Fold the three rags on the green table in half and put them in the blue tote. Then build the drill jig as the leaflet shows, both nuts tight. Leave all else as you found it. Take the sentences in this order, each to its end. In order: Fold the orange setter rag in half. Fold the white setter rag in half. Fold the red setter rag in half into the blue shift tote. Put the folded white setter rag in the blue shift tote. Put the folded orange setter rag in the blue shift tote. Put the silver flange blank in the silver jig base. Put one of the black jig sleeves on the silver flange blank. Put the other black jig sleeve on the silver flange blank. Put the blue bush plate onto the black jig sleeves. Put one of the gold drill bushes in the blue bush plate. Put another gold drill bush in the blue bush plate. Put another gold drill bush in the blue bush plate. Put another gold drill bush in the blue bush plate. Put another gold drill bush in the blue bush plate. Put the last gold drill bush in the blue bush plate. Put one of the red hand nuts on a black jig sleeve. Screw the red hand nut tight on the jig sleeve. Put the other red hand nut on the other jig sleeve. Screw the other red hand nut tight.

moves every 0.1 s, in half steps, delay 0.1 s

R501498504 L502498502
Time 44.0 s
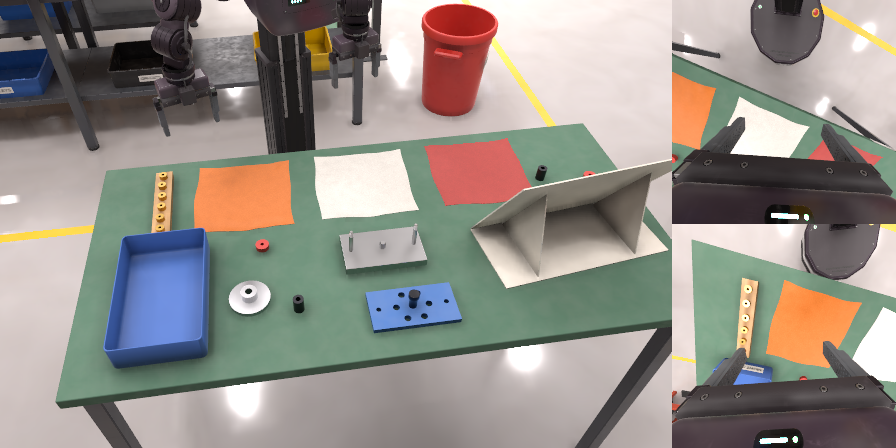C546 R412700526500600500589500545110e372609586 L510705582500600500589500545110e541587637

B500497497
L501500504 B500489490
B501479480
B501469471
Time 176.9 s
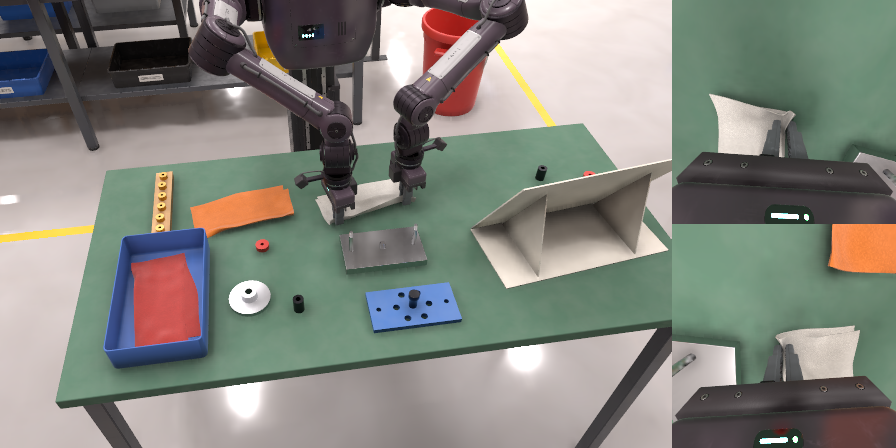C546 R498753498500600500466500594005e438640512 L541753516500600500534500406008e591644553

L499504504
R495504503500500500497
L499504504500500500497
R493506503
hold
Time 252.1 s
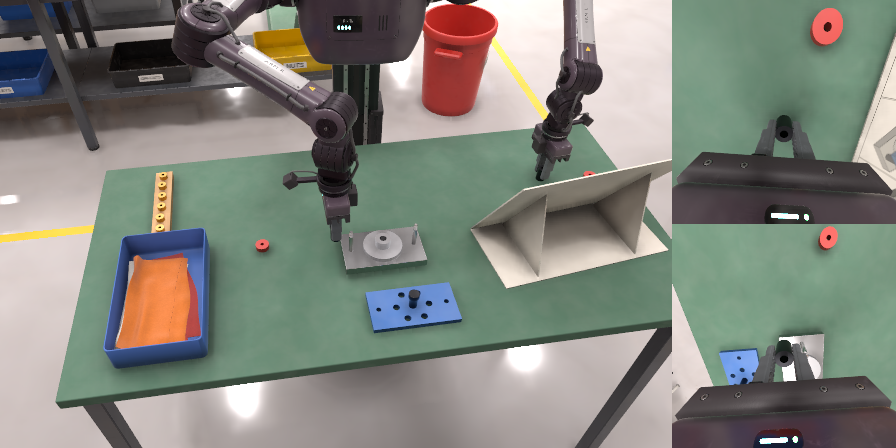C546 R497722460500600499486500599024e436624491 L634750537500600500523500403022e639631593

R528516541
R519518528
R509516518
R502508511
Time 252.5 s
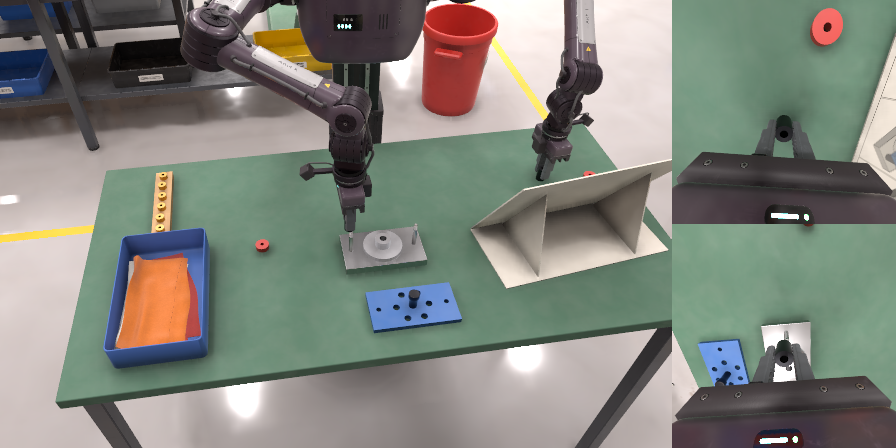C546 R504725469500600500486500599024e440626490 L634750537500600500523500403022e639630592

R499502504
hold
R498498502
hold
R498502502
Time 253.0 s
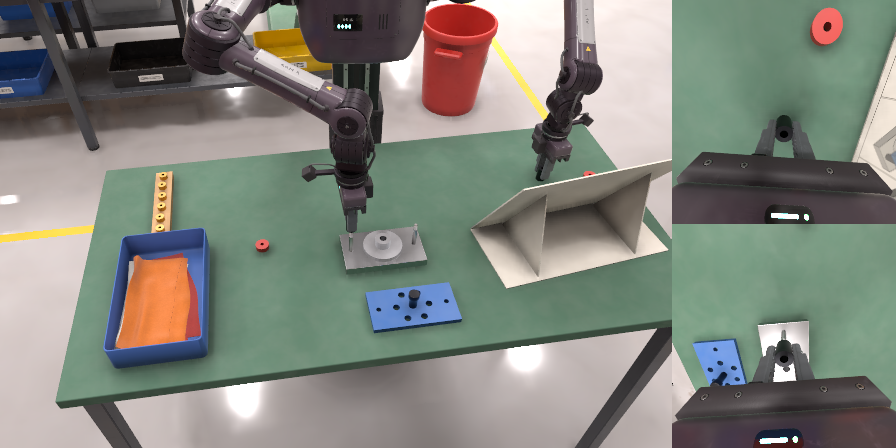C546 R505727470500600500486500599024e441627490 L634750537500600500523500403022e639630592

R498508502
R498510502
R498508502
R498510502
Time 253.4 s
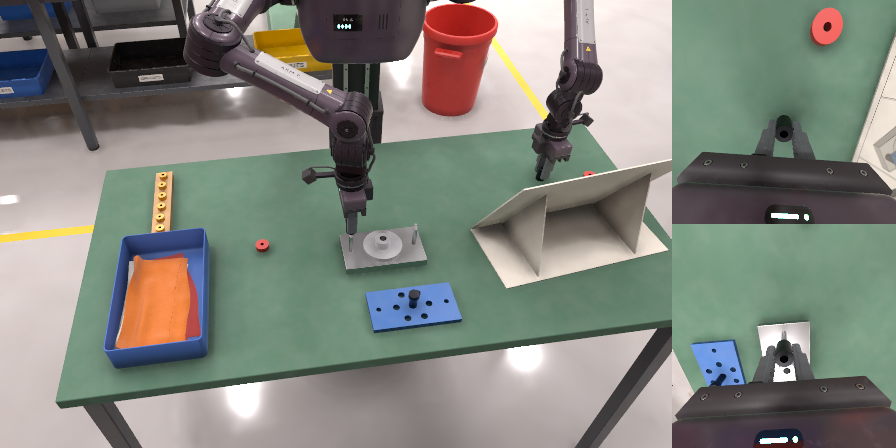C546 R505729469500600500486500599024e441628490 L634750537500600500523500403022e639630592

R498510502
R498508502
R498508502
R499510504
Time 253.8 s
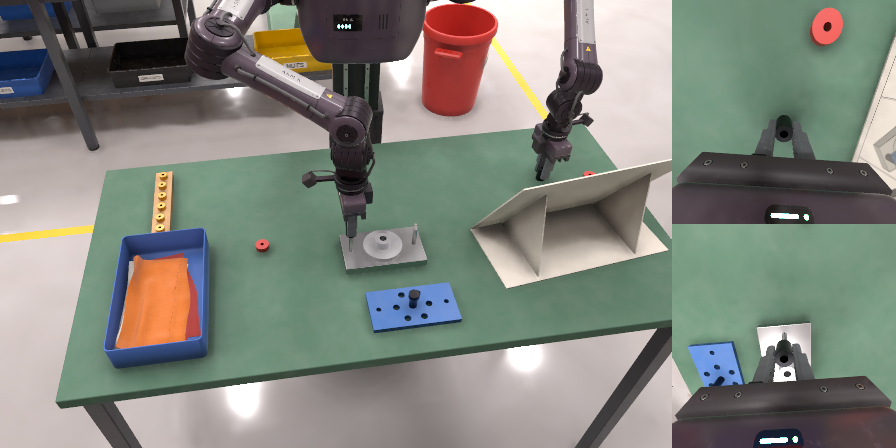C546 R505731469500600500486500599024e441629490 L634750537500600500523500403022e639630592

R499510504
R498510502
R498510502
R498510502
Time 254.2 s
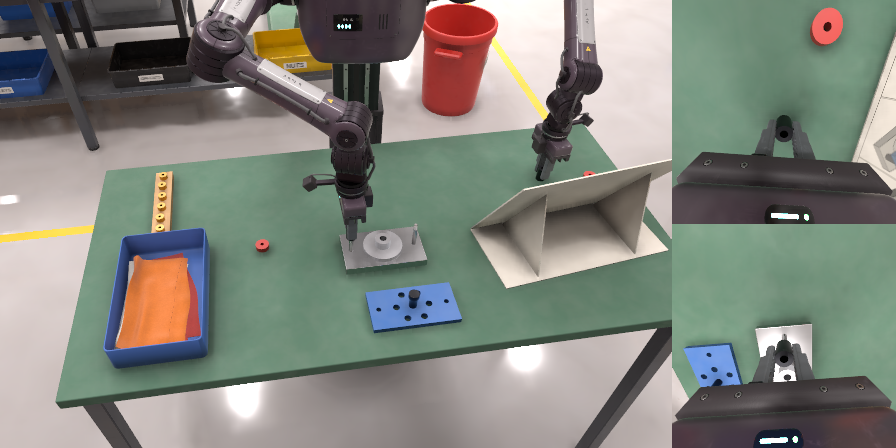C546 R505734469500600500486500599024e442631489 L634750537500600500523500403022e639630592

R498508502
R498508502
R497508504
R497510504
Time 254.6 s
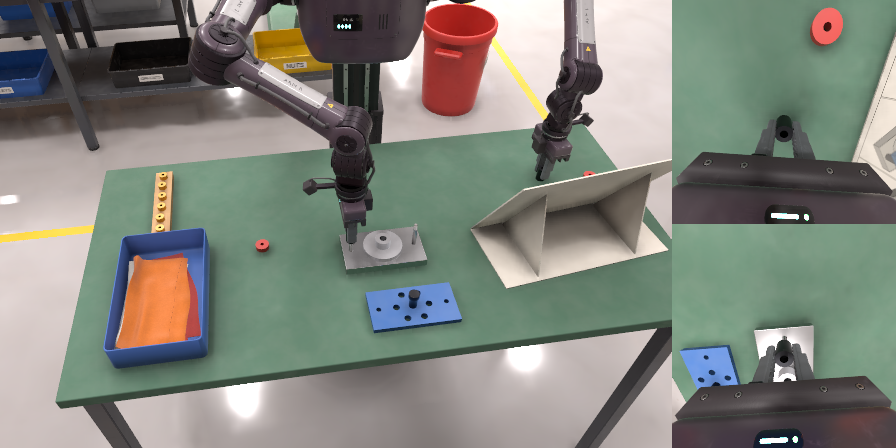C546 R505736469500600500486500599024e442632489 L634750537500600500523500403022e639630592

R498510502
R498508502
R498508502
R498510502
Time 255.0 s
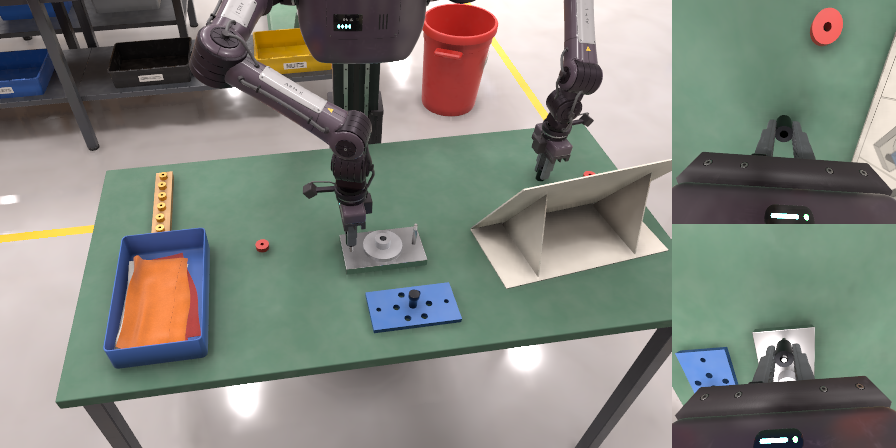C546 R505739469500600500486500599024e443633489 L634750537500600500523500403022e639630592

R498510502
R498508502
R497510504
R498510502
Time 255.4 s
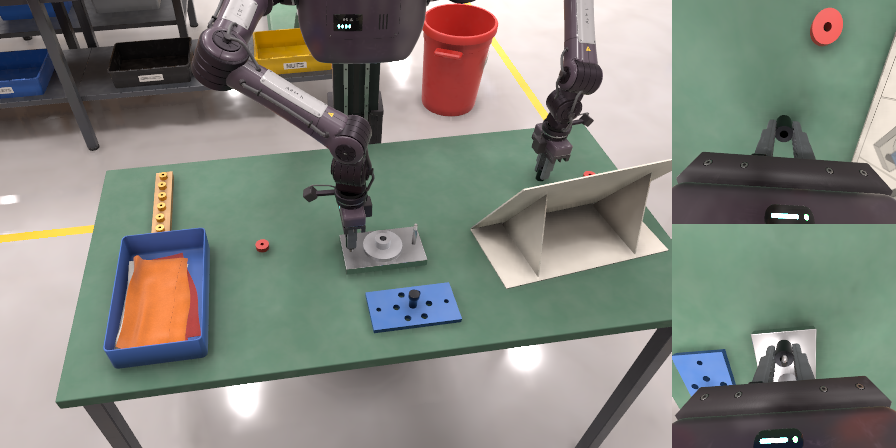C546 R505741469500600500486500599024e443635490 L634750537500600500523500403022e639630592

R500510502
R500508502
R498508502
R498508502
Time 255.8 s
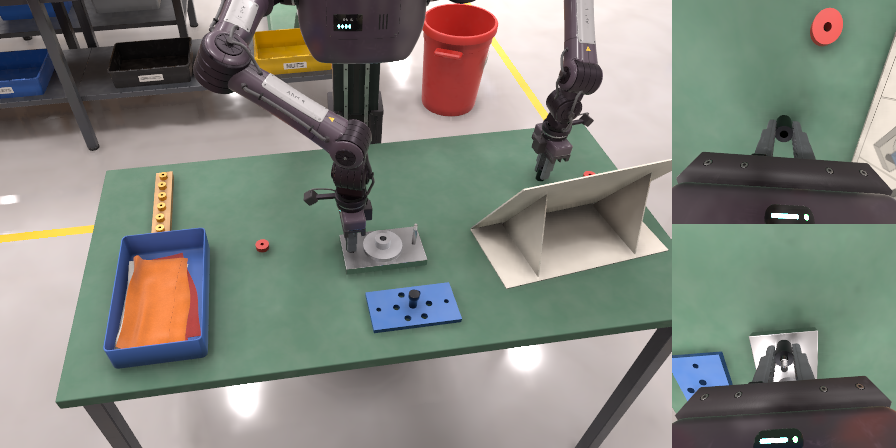C546 R505744469500600500486500599024e444637490 L634750537500600500523500403022e639630592

R497508504
R497506504
R498502502
R498498502
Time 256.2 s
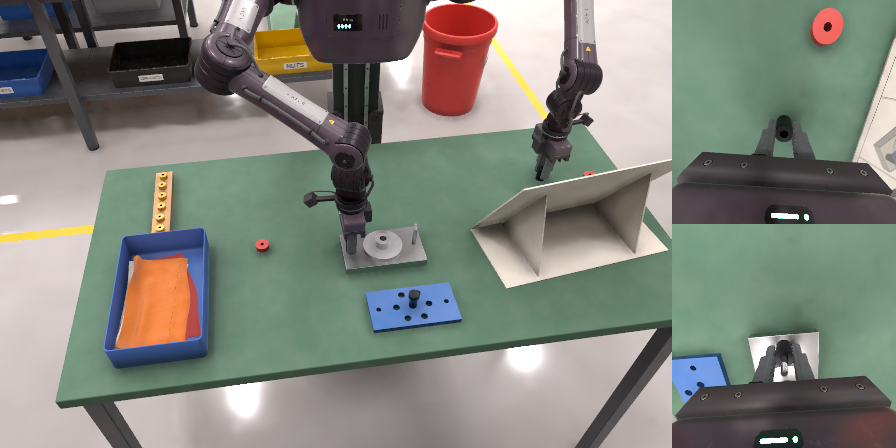C546 R505745469500600500486500599024e444637490 L634750537500600500523500403022e639630592

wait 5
R498498502500500500510
R498498502500500500509
hold
hold
hold
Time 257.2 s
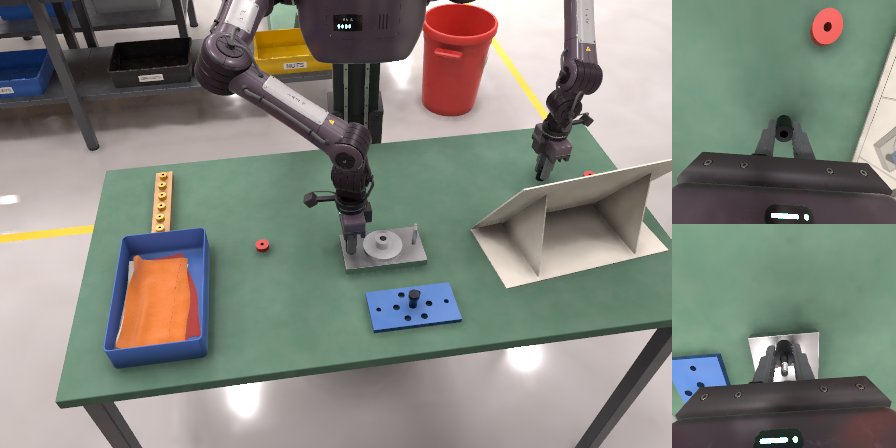C546 R505745469500600500486500599026e444638490 L634750537500600500523500403022e639630592

hold
hold
R499492504 L498490502
R499478504 L498478502
R498462502 L495462503
